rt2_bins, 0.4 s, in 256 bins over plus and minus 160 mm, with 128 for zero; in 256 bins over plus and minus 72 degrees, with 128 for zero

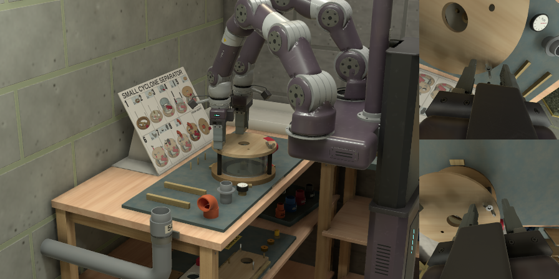R 429 -169 141, 1 0 -100, 18 -98 0, 49. L 431 -4 141, 0 -1 -100, -30 95 0, 49. Base. Camera -494 1801 876, 44 -83 -34, -88 -47 0

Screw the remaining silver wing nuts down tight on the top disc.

0 128 128 128 127 128 215 122 128 128 128 128 128 215 122 128 128 128
